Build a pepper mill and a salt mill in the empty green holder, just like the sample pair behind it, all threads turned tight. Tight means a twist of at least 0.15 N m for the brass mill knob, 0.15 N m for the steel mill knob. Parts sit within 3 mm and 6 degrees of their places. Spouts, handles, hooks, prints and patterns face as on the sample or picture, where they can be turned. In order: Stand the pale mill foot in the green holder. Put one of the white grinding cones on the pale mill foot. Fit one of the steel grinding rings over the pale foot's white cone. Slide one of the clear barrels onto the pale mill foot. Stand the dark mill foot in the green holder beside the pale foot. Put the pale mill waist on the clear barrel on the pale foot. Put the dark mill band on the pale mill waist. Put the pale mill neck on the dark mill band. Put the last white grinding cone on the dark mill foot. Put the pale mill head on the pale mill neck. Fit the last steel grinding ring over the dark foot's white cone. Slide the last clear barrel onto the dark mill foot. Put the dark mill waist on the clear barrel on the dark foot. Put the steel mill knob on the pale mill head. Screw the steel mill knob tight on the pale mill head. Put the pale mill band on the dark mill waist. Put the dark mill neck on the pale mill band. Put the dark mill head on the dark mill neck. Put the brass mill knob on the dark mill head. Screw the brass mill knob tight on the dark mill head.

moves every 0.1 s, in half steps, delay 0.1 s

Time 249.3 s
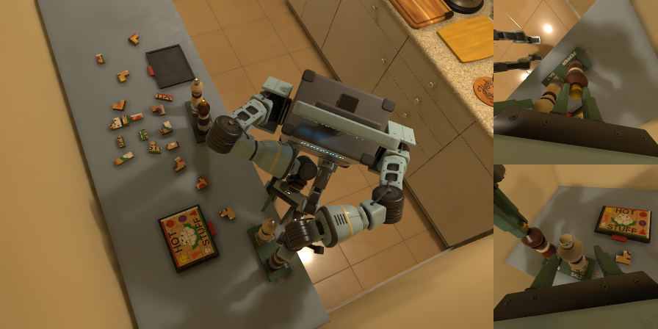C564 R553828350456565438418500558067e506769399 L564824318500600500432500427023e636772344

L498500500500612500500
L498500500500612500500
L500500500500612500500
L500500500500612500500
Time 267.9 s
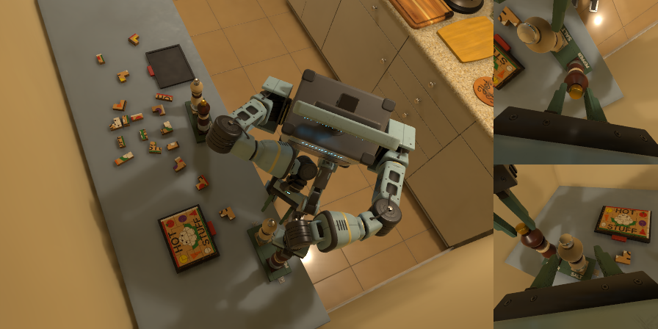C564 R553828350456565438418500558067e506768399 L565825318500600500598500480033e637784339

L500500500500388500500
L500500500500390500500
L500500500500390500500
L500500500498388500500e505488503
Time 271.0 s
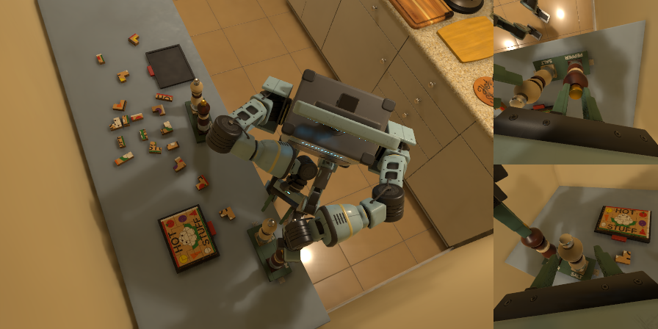C564 R554828350456565438418500558067e506769399 L564825318500600500501500400023e636769346

L500508500500594500500
L500508500502612500500
L500508500502614500500
L500508500500612500500e501512492
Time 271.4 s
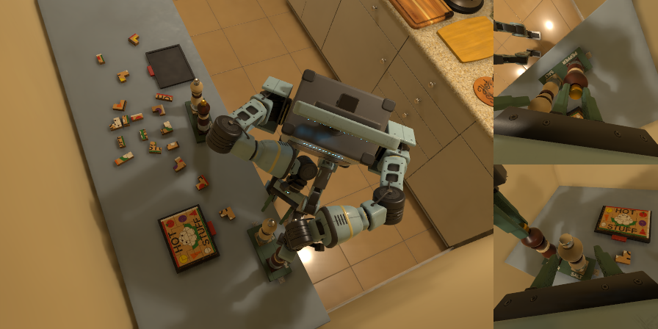C564 R554828350456565438418500558067e506769399 L564825318499600500440500420023e637773344

L500508500500614500500
L500508500500614500500
L500508500500614500500
L500508502500614498500
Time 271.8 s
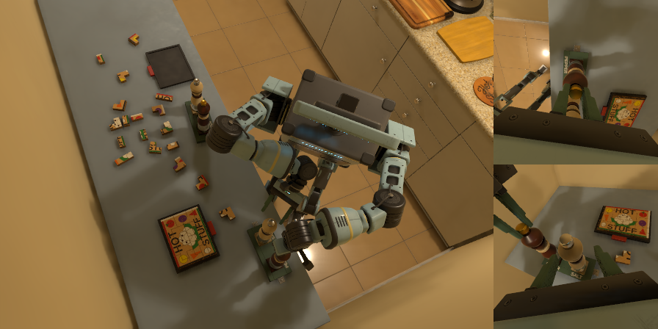C564 R554828350456565438418500558067e506769399 L564825318499600500400499492023e637776342

L500508502500614498500
L500508500500614500500
L500508500502614500500
L500508500502614500500
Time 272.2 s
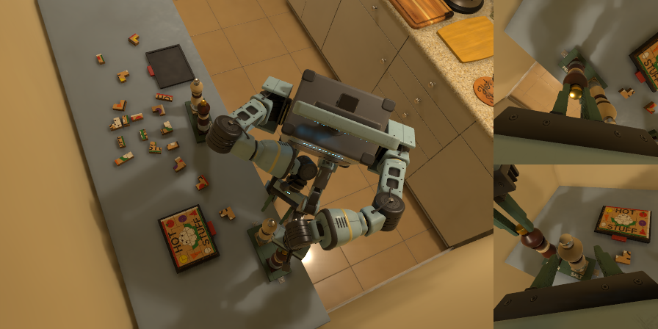C564 R554828350456565438418500558067e506769399 L564825318499600500427500568023e637779341

L500506500500616500500e501508496
L500506500500616500500
L500506502500616500500
L500506500500616500500
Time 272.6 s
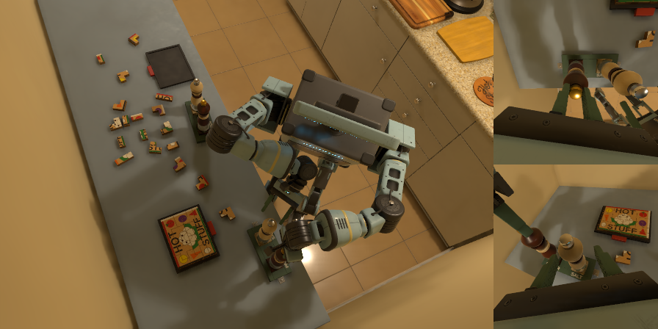C564 R554828350456565438418500558067e506769399 L564826318499600500502500600025e637781340

L500504500500614498500
L500504500500616498500
L500502500500616500500
L500502500500614500500
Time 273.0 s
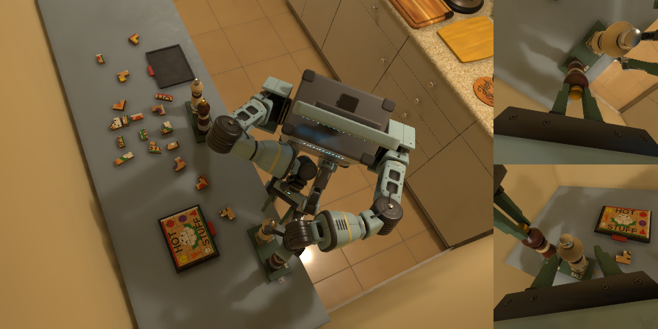C564 R553828350456565438418500558067e506769399 L564826318500600500577500564024e637784339

L500502500500612500500
L500502500500614500500
L500502500500614500500e502500500
L500502500500612500500
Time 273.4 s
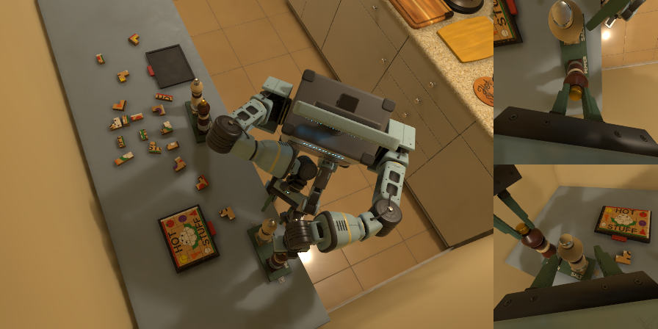C564 R554828350456565438418500558067e506769399 L565826318499600500599501486024e637785339

L500500500500614500500
L500500500500614500500
L498500500500606500500
L498500500500566500500
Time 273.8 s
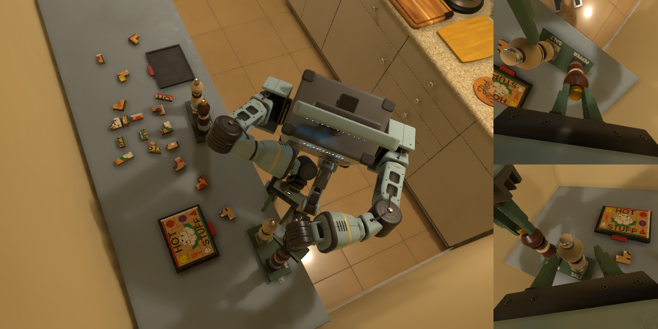C564 R553828350456565438418500558067e506769399 L565826318500600500556500417025e637787338

L498500500500524500500
L500500500
L500500500500502500500
hold
hold
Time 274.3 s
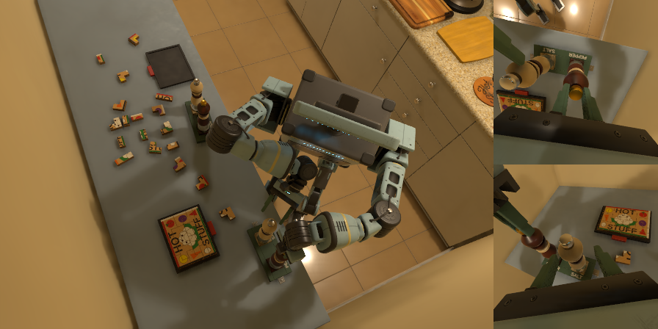C564 R553828350456565438418500558067e506769399 L564826318500600500538500408024e637787338

L500500502500500500516
hold
L500500500
hold
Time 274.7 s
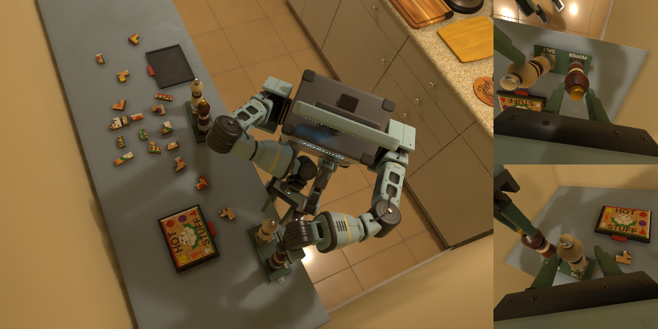C564 R553828350456565438418500558067e506769399 L564826318499600500538500408040e637787338

hold
hold
L500476500
L502452502
L510446511500496500500
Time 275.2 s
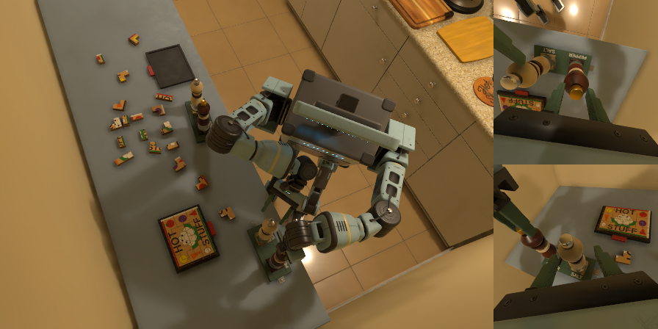C564 R553828350456565438418500558067e506769399 L565822317500600500538500408040e636784339

L524456520500492500500
L548470535500486500500
L571484551500480500500
L581490562500476500500e590484481
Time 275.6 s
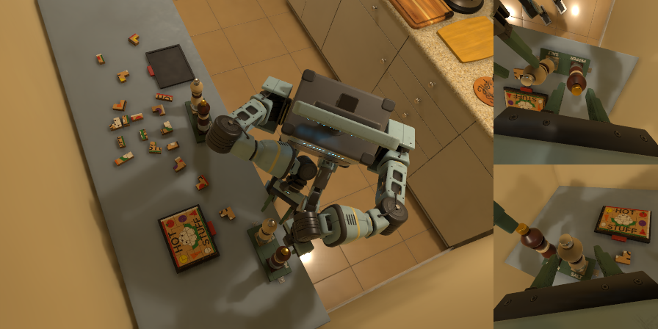C564 R553828350456565438418500558067e506769399 L572814324499600500546500411040e647780337

L577490560502476500500e584468494
L558494545502482498500e563470502
L535496527502490498500
L514502512502496500500
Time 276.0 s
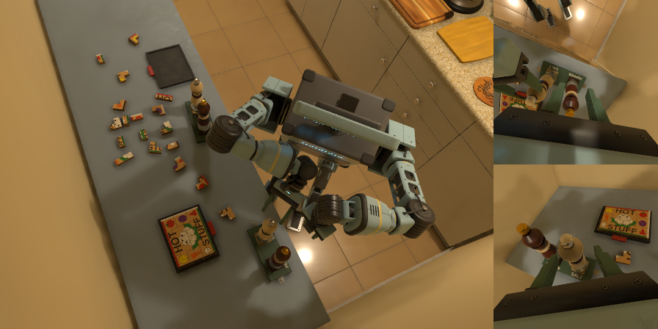C564 R554828350456565438418500558067e506768399 L586812335500600499558500419040e661775336

hold
hold
hold
R490490512
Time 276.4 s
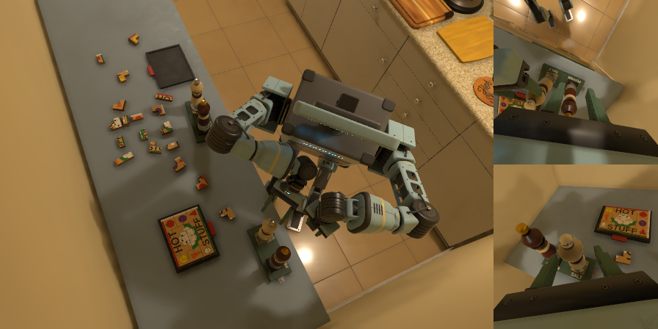C564 R553828350456565438418500558067e506768399 L587812336499600500559500419040e662775336

R476478526 L500500500
R459462545
R447450557
R447450557
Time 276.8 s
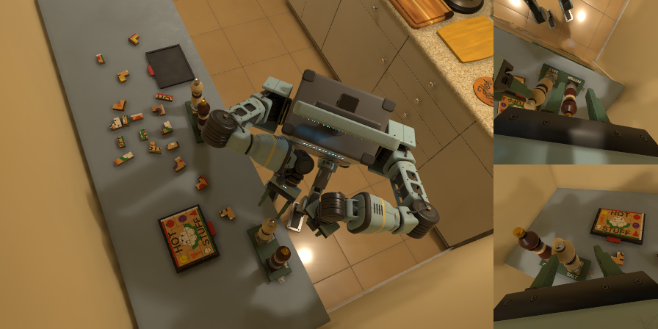C564 R547822357456565438418500558067e497766409 L587812336499600500559500419040e662775336

R452456553e452488577
R467470536e469492556
R481484519e483498531
R491494508
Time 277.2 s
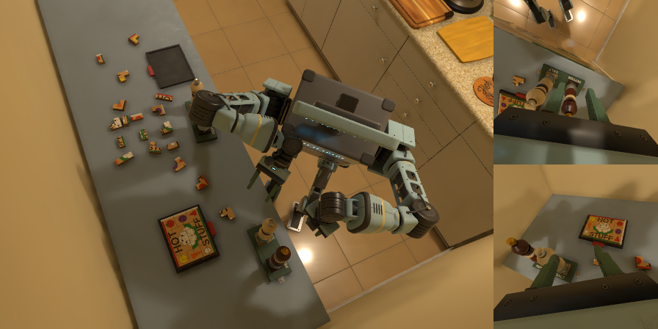C564 R538814367456564437418500557067e489764422 L587812336499600500559500419040e662776336

R498498500
hold
hold
hold
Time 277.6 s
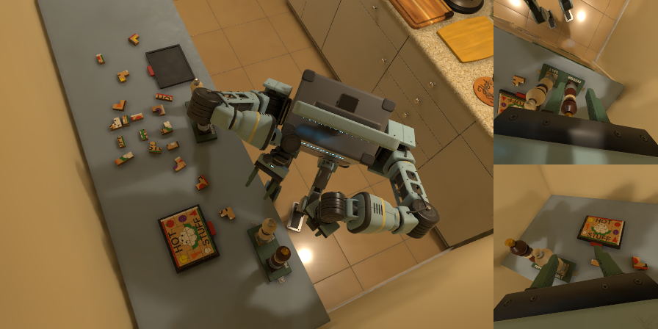C564 R537813368456565438418500558067e489764422 L587812336499600500559500419040e662776336

hold
hold
hold
hold
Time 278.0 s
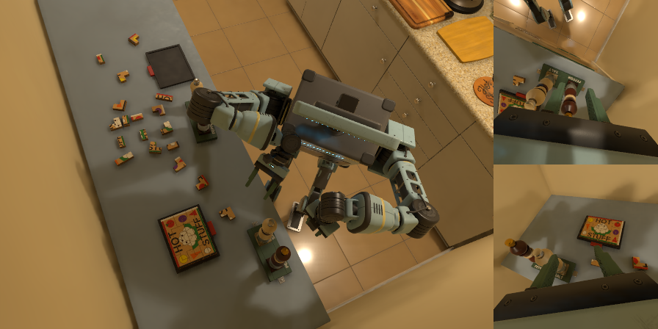C564 R537813368456564438418500558067e489764422 L587812336499600500559500419040e662776336

hold
hold
hold
hold
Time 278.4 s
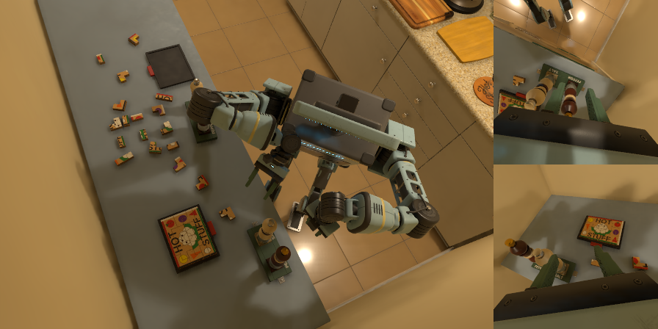C564 R537813368456564438418500558067e489764422 L587812336499600500559500419040e662776336

done
